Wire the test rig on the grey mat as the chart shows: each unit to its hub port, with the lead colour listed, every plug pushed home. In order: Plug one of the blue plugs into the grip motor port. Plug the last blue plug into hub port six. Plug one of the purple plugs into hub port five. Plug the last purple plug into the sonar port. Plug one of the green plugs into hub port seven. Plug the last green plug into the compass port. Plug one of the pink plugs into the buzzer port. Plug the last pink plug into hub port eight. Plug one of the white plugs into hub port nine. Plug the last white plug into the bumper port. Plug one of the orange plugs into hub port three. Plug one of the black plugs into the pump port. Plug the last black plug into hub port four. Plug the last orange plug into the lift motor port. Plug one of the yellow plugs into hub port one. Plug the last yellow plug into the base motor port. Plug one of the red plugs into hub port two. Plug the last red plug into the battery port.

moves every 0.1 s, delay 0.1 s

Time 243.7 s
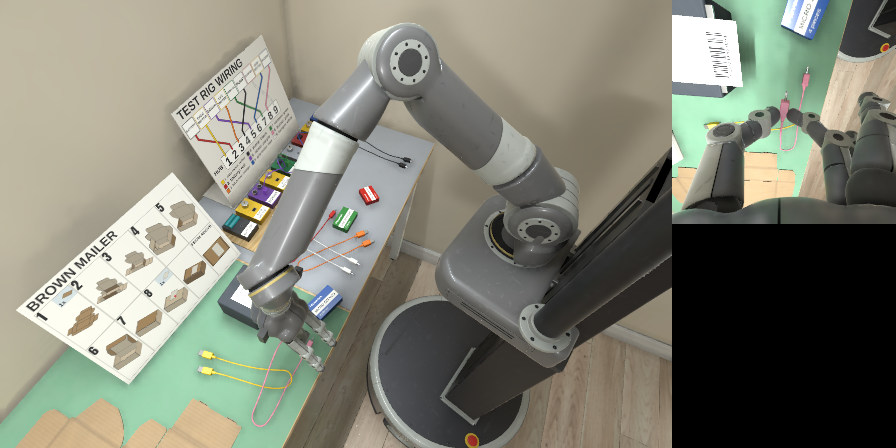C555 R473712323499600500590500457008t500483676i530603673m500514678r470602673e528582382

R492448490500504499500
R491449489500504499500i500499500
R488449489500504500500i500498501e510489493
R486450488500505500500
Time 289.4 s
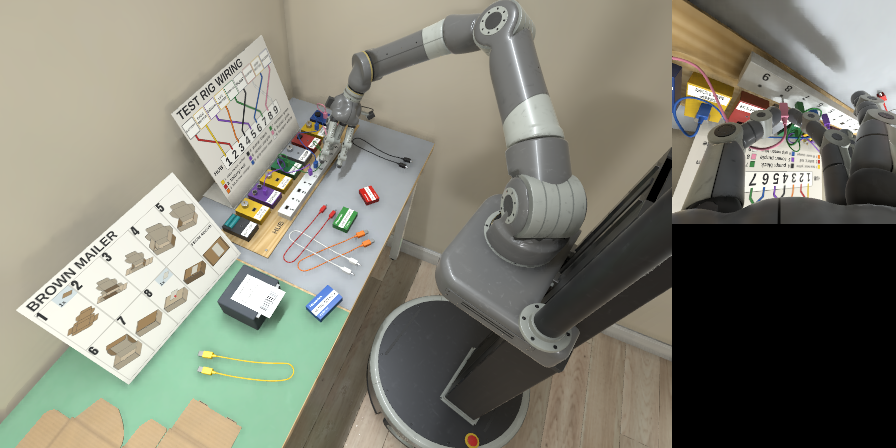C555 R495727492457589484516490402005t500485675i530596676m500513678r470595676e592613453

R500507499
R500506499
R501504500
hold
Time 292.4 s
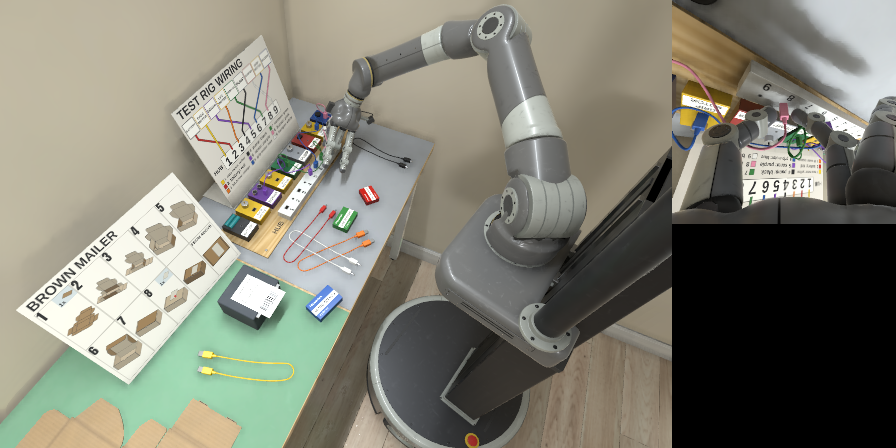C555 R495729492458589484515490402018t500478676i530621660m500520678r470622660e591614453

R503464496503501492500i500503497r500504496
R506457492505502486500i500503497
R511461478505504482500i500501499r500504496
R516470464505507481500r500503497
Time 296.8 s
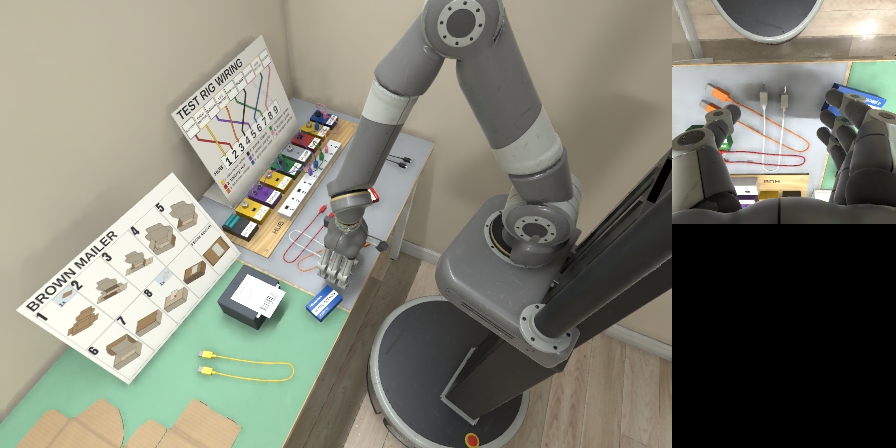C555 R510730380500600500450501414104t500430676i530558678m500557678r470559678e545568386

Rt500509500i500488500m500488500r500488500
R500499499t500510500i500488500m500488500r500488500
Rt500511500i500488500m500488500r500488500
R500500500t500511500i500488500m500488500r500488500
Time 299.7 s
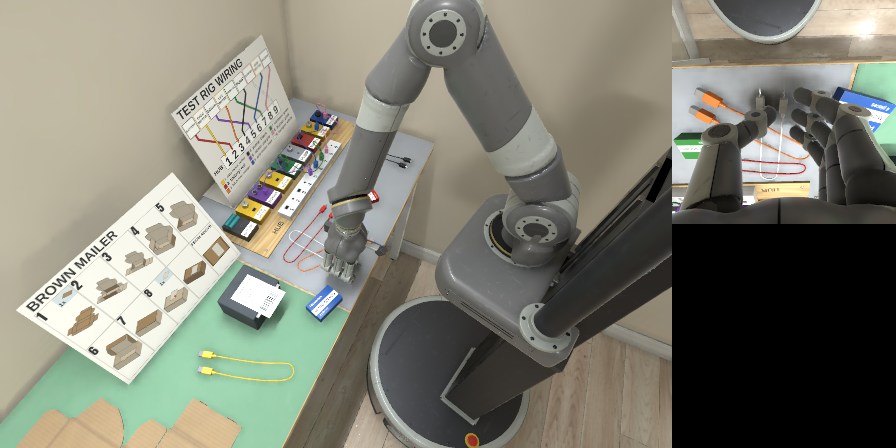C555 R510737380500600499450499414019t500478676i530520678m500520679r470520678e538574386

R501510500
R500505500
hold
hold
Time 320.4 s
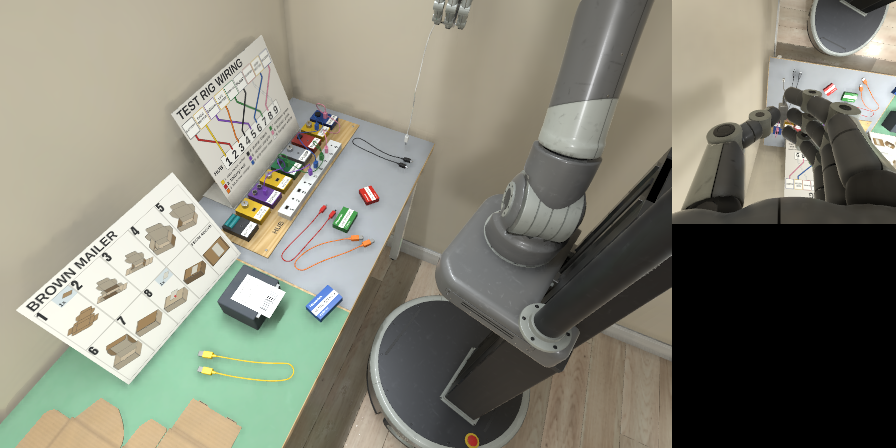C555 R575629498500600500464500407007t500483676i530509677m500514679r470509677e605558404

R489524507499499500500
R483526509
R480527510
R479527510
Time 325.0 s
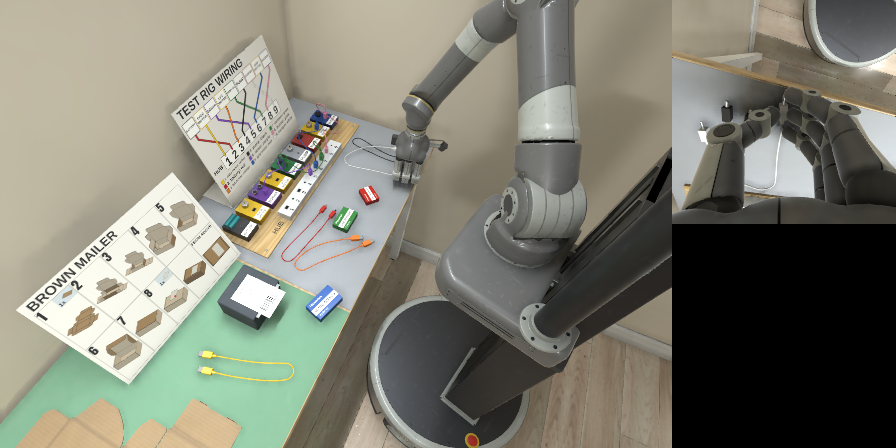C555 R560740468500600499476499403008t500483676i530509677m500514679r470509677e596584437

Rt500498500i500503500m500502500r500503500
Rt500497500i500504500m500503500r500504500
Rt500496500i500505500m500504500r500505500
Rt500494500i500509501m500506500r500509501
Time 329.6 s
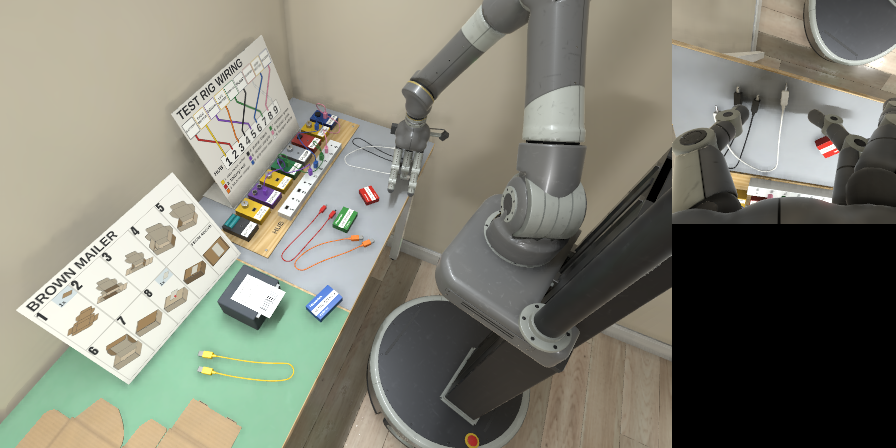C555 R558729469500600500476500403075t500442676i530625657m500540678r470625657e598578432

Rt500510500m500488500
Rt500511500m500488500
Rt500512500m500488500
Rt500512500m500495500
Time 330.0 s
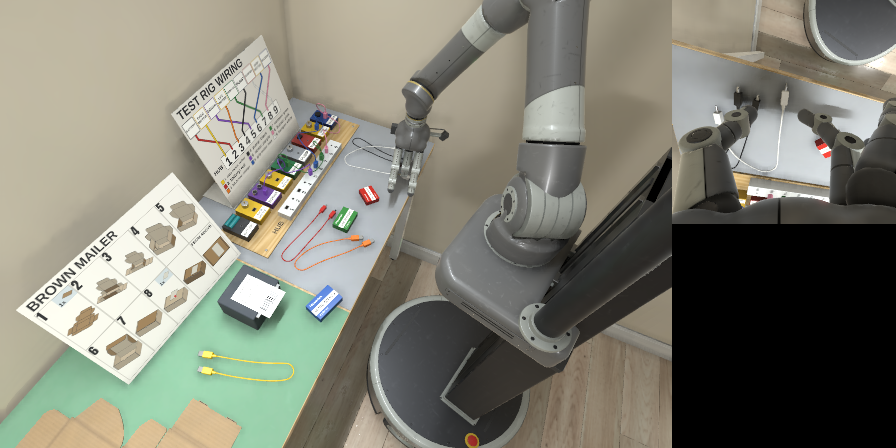C555 R558729469500600500476500403048t500455676i530625657m500526678r470625657e598578432

Rt500512500m500495500
Rt500512500m500497500
Rt500513500m500497500
Rt500513500
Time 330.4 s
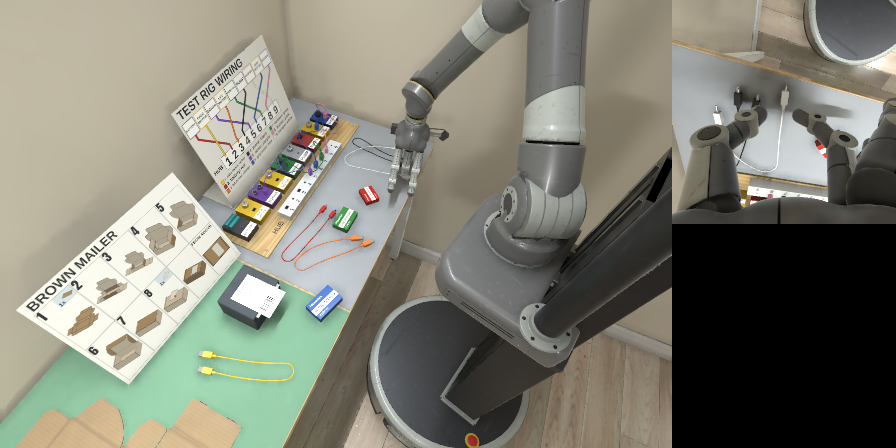C555 R558729469500600500476500403029t500468676i530625657m500521678r470625657e598578432

Rt500502499i500499501m500495499r500499501
Rt500502500i500501500m500499500r500501500
Rt500502499i500499500m500498499r500500501
Rt500506499i500497503m500495498r500495504
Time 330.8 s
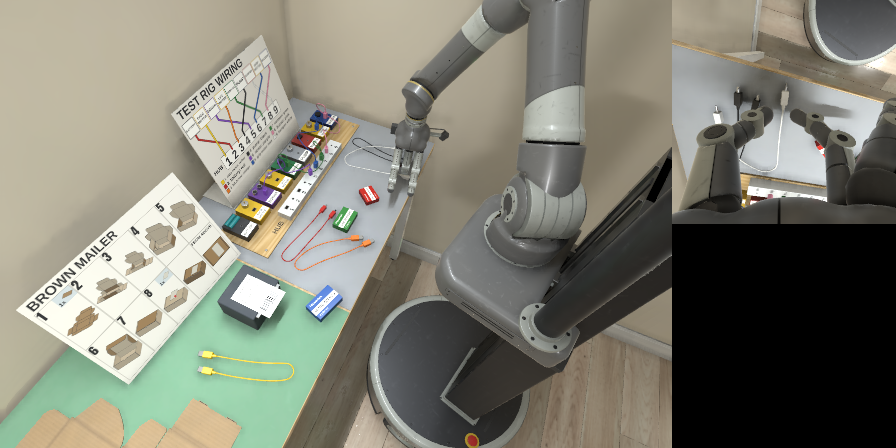C555 R558729469500600500476500403021t500474676i530625657m500518678r470625657e598578432

Rt500501500i500500499m500501500r500499500
Rt500502500i500502498m500498500r500499500
Ri500505496m500504502r500503497
Rm500503501
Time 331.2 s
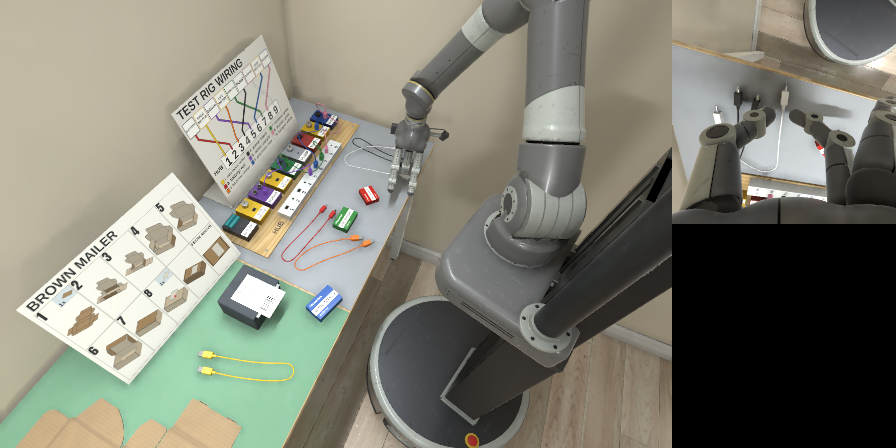C555 R558729469500600500476500403017t500477675i530621660m500517677r470623658e598578432

Ri500504497r500502499
R500501500
R500508500500503500500
R500517500500506500500
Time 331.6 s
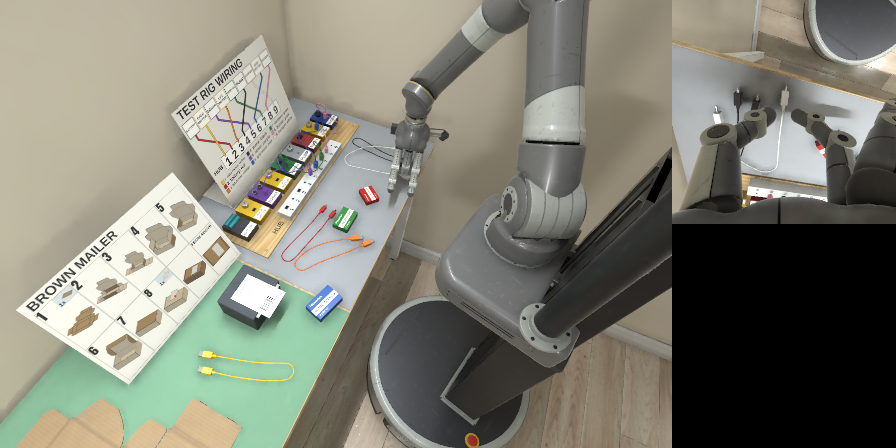C555 R558731469500600500474500403019t500477675i530624657m500520678r470625657e597579432

R499520500500505500500
R500517500500503500500
R500513500
R500510500
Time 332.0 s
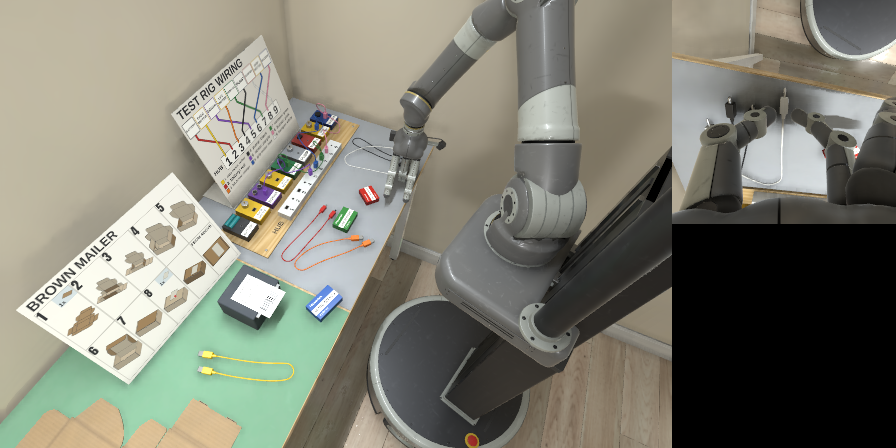C555 R558739469500600500469500405019t500477675i530624658m500520678r470625657e594583437

R500506500
hold
Rt500500501
Rt500501500m500497499
Rt500504499i500498502m500493498r500495504
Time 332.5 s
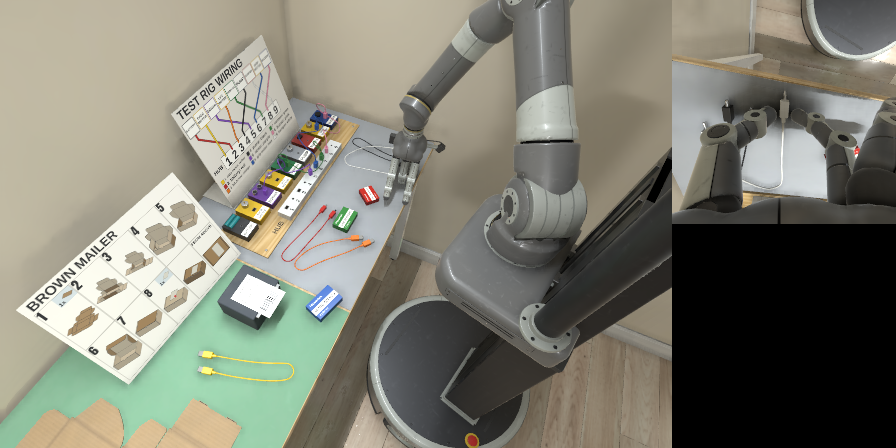C555 R558740469500600500469500405019t500478675i530624658m500520678r470625657e593584437

Ri500494505r500493506
Rt500502501i500501498m500499501r500501499
Rt500503501i500503497m500499502
Rt500503501m500498502
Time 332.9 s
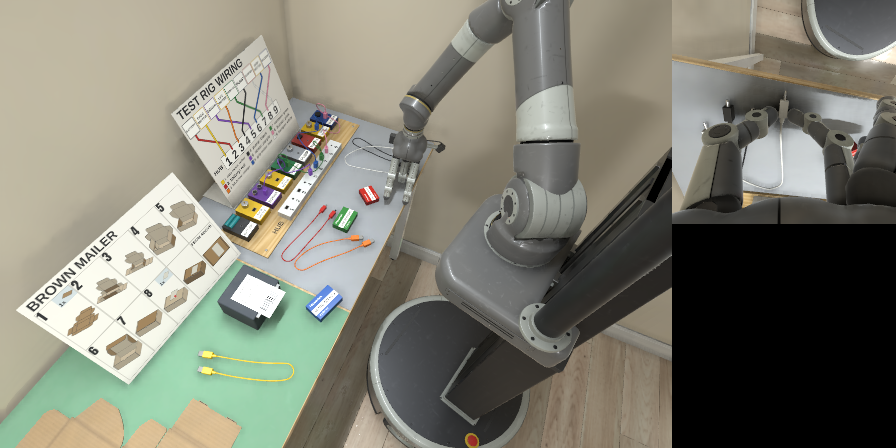C555 R558740469500600500469500405012t500480676i530622659m500515678r470623659e593584437

Rt500505500m500496500
Rt500505500m500494500
Rt500502499m500497499
Rt500504498i500497503m500493497r500497503
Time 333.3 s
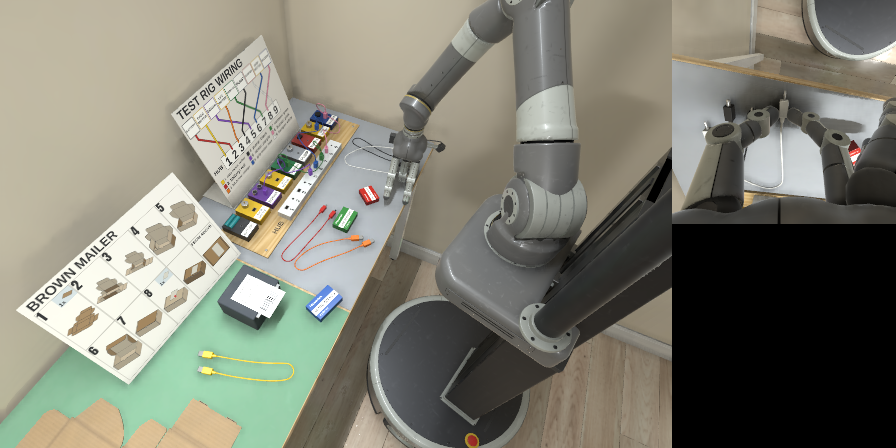C555 R558740469500600501469501405009t500481677i530624657m500513679r470624657e593584437

Rt500505497i500493506m500492496r500493506
R500501499t500506498i500493506m500492497
Ri500492506r500492506
R500501499i500492506r500492506
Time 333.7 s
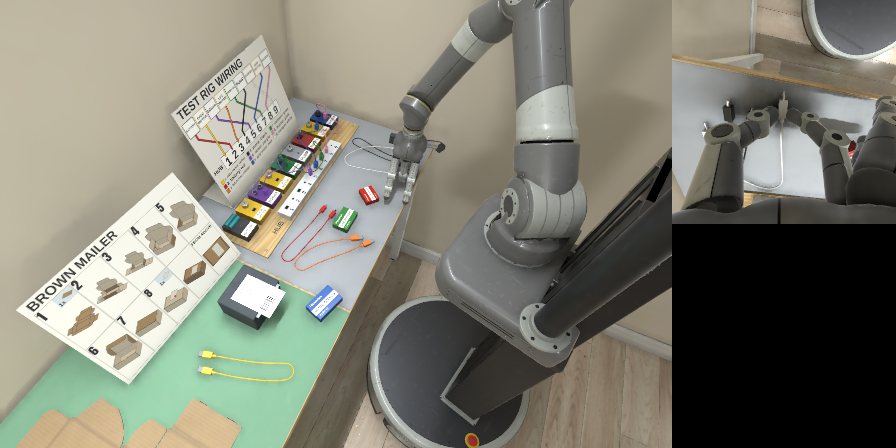C555 R558740469500600500469500405008t500481676i530617663m500512678r470617663e593584437

Ri500492506r500492506
Ri500492505r500492505
Ri500493504r500494504
hold
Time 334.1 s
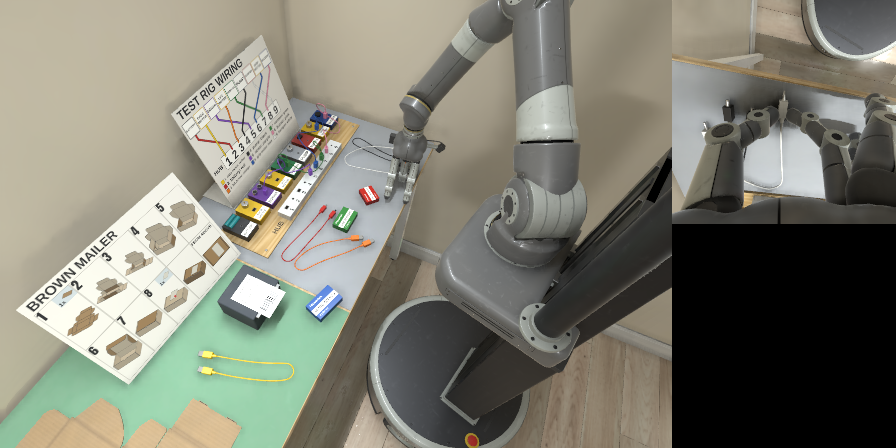C555 R558740469500600500469500405008t500481676i530607670m500512678r470607670e593584437

R500499500500500500500i500494503r500495502
R500491500i500494503r500497501
R500480500r500497501
R500467499r500497502
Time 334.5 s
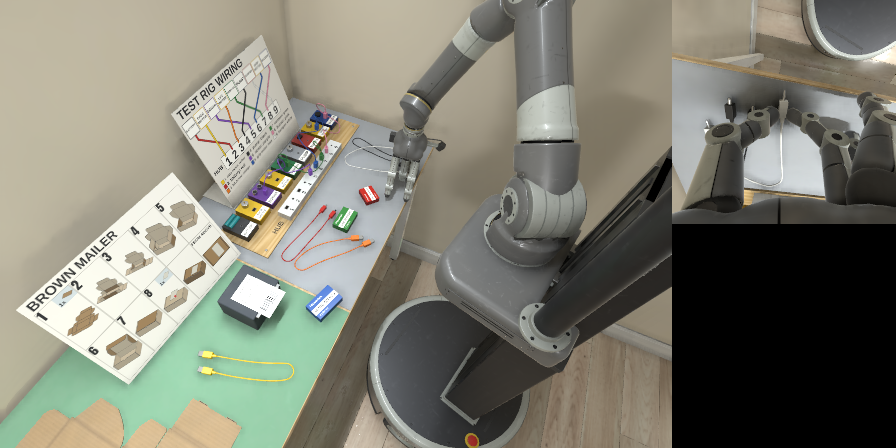C555 R558736469500600501469501405008t500482676i530600673m500513678r470603672e595581435

R499459500
R491457506499497500500
R480460514499493500500
R467475522499488500500
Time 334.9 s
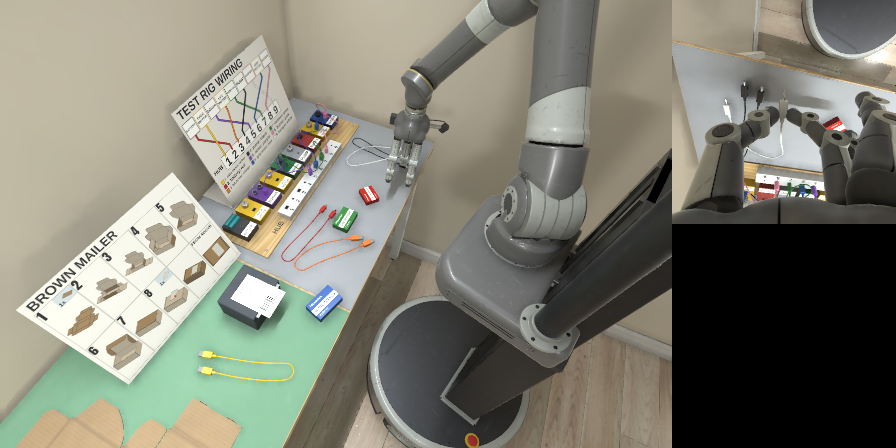C555 R554717472500600501474501403008t500482676i530600674m500513678r470600674e599573426

R457490528499485500500
R452498531500483500500
R451500531500483500500
R452500531500483500500
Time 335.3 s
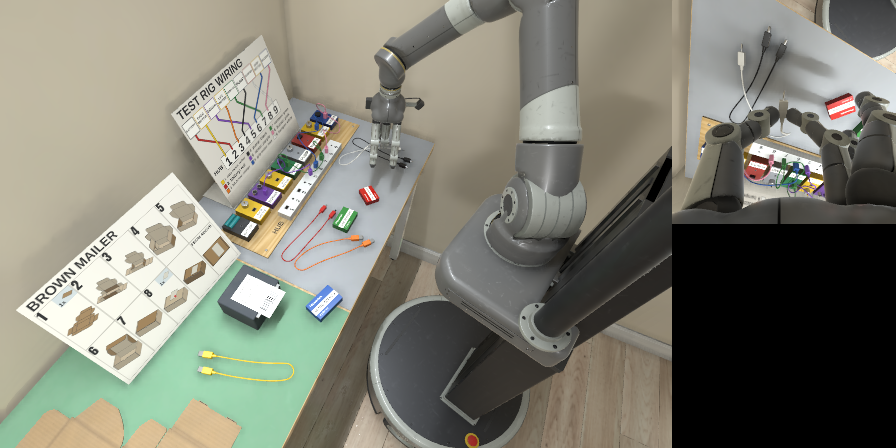C555 R534715485500600499499499400008t500482676i530600674m500513678r470600674e591582435

R452501531501483501500
R453502531501483501500
R455504529501484500500
R464515522501487500500
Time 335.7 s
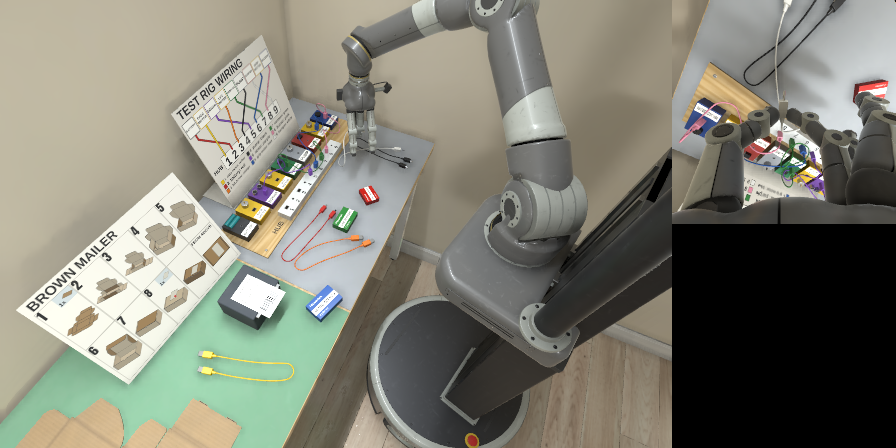C555 R513715498500600499525499403008t500482676i530600674m500513678r470600674e578597443

R476528515501492501500
R489532508501496501500
R498528503
R500517500
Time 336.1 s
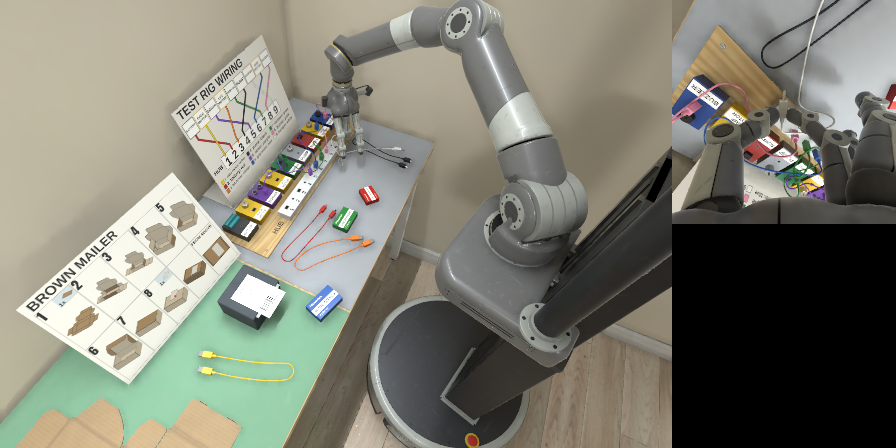C555 R506728502500600499533499406008t500482676i530600674m500513678r470600674e572609448

hold
hold
hold
hold
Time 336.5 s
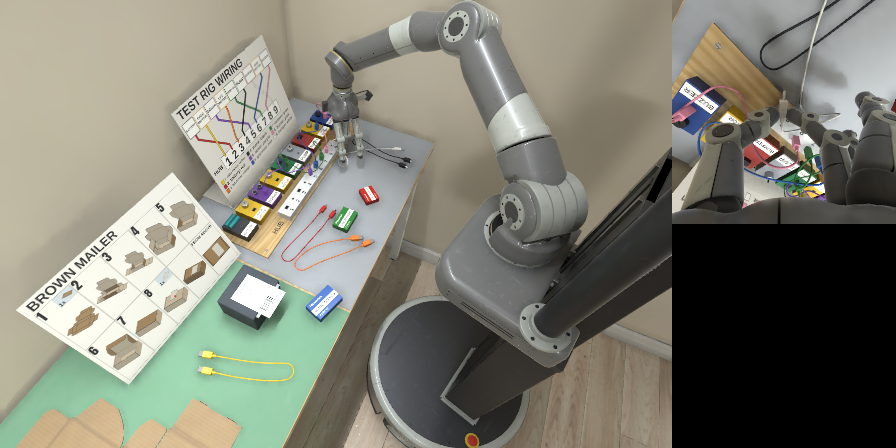C555 R506729502500600500533500405008t500482676i530600674m500513678r470600674e572609448

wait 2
R501506499
R501513499501500499500
R501512499502500494500
R500507500504500488500
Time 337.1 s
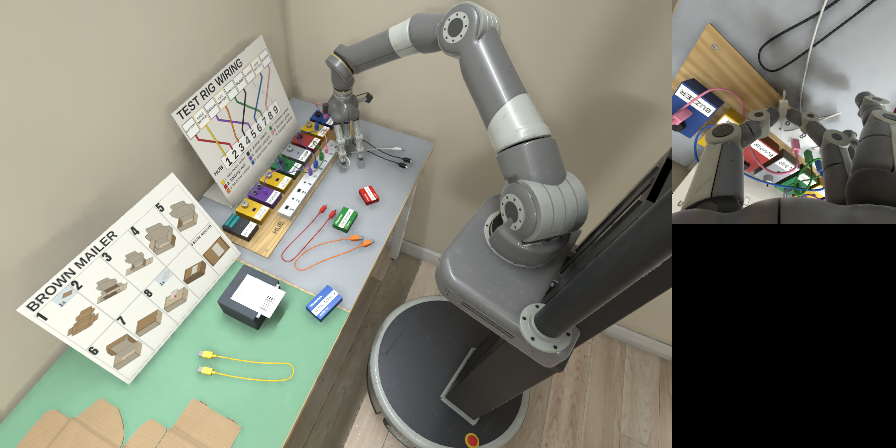C555 R507733502502600501533500405008t500482676i530600674m500513678r470600674e569611448

R500504500505500484500
R500504500506500482500
R501504500506500482500
R500503500506500482500
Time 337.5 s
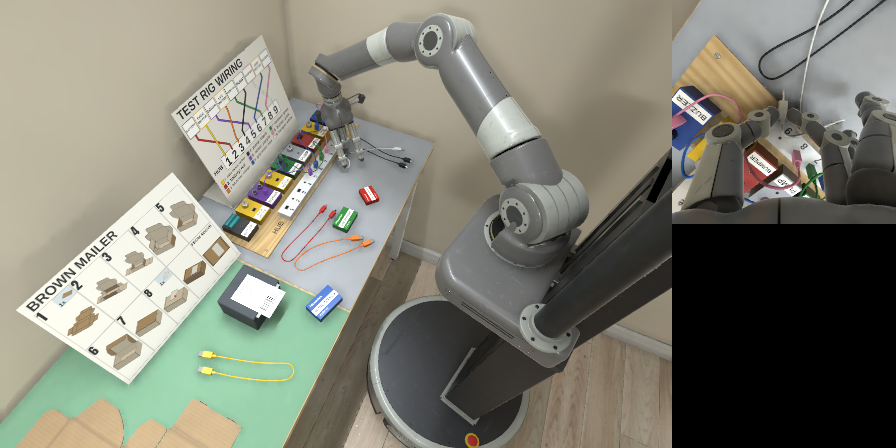C555 R508734502525597508533500405007t500482676i530600674m500512678r470600674e553616442

R499504500507500481500
R499505499507500481500
R498505499506500482500
R498506499506500483500
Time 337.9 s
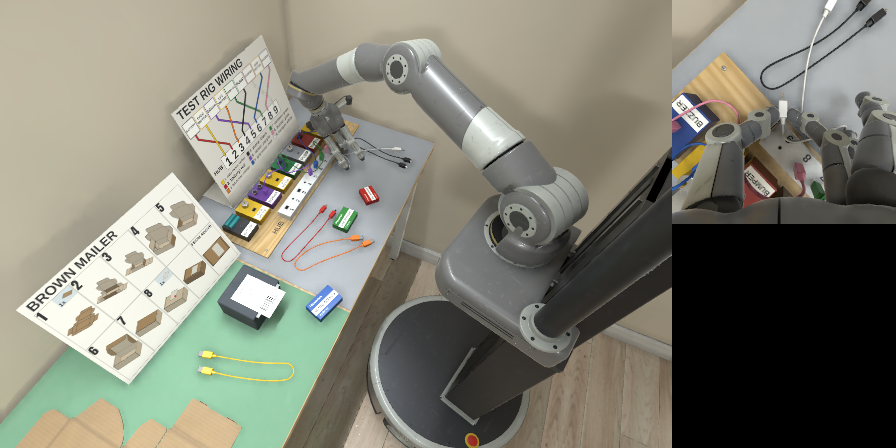C555 R508736502549586517532500405007t500482676i530600674m500513678r470600674e537628435

R498506499504499488500
R498504499502499494500
hold
hold
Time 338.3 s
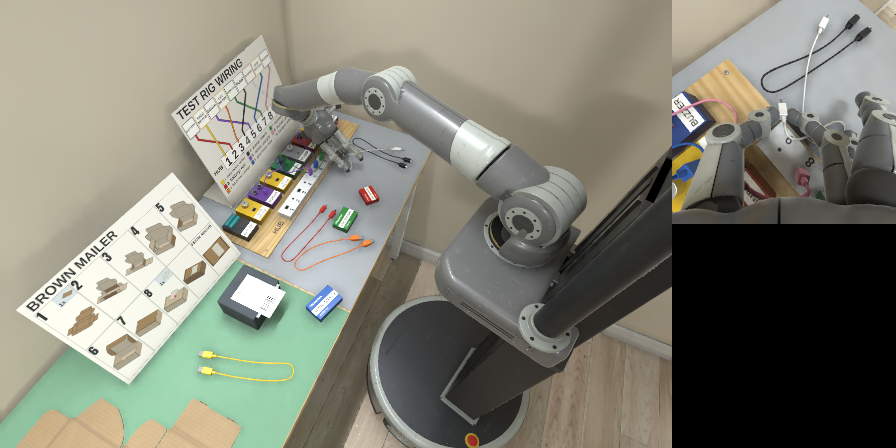C555 R507737502560577521533499406005t500483676i530600674m500512678r470600674e532637431

R502495501500500501500
R505487501500500504500
R506480502498500508500
R504477501497500510500e524463512
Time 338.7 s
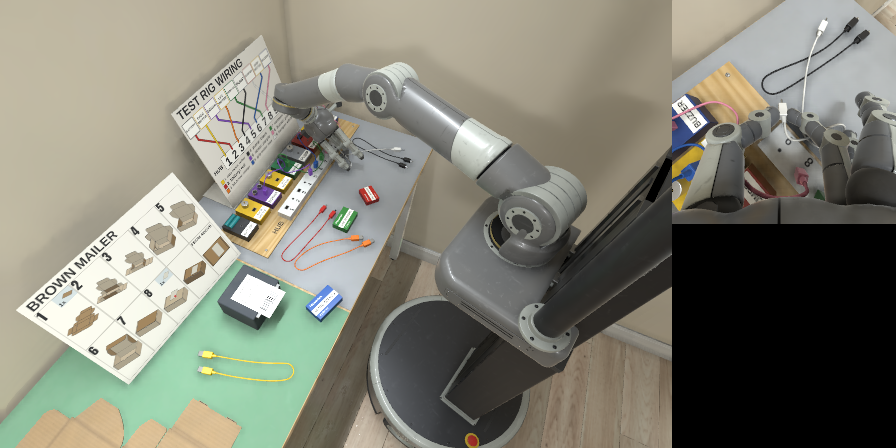C555 R509734502557580520533500406006t500483676i530600674m500512678r470600674e536627433

R502485501498500507500e518476508
hold
R499500500
hold
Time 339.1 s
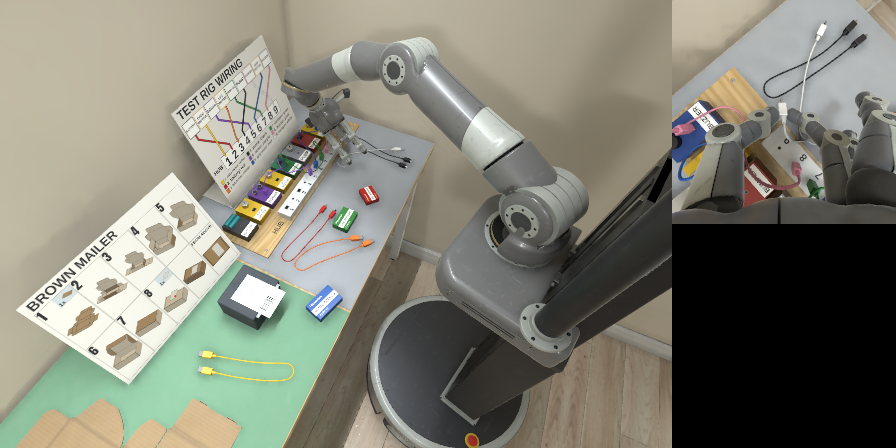C555 R509729502550585518533500406007t500482676i530600674m500513679r470600674e540621435

hold
R503488499495501512500t500507497i500502499m500488495r500502499
R504477497491502524500t500514494i500504498m500477489r500504498
R503473498489505529500t500522490i500502499m500466481r500502499
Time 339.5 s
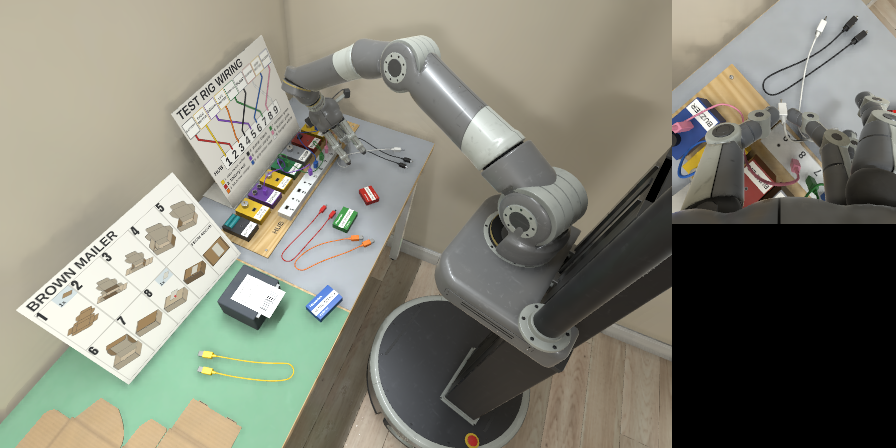C555 R509726502540591513532500405007t500482676i530601673m500513678r470601674e551611439

R496480497488507530500t500523489i500497501m500465480r500498501
R490488498488508528500i500495503
R490494499489508525500i500495503m500465480r500496502
R488500499490509525500i500496502r500496501
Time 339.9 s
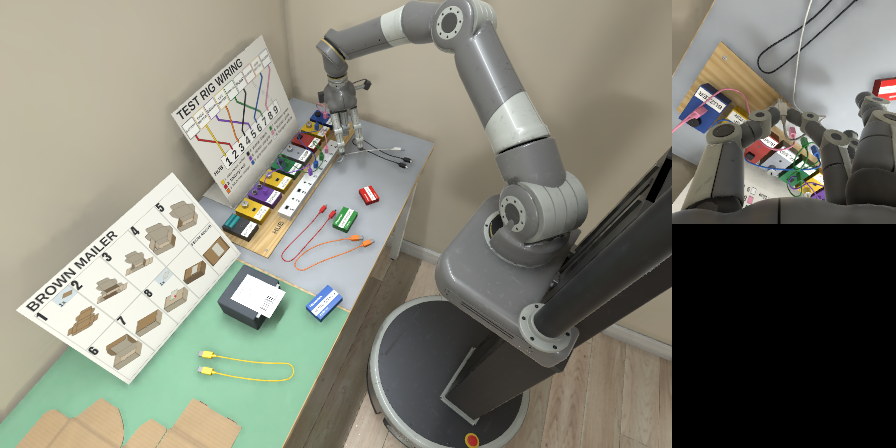C555 R506719500501600495523495403005t500483675i530599674m500512678r470600674e573605446

R485504499491509525500r500497501
R487511500493507519500i500498501r500497501
R491516501496504512500
R495513500
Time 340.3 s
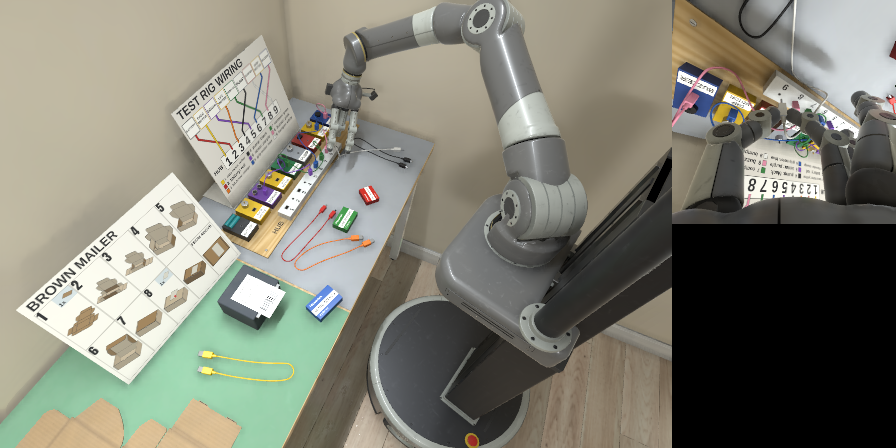C555 R500722500471594485514489402005t500483675i530595676m500512678r470596675e586612452

hold
hold
hold
hold
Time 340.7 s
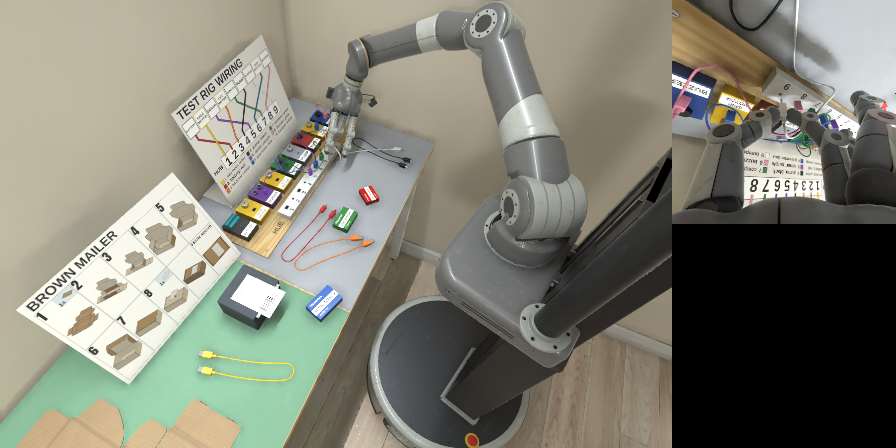C555 R499724500468593485514489402005t500483675i530595676m500512678r470595676e587613453

R499505500500500501500
R498509500
R499509500
R499507500501500500500
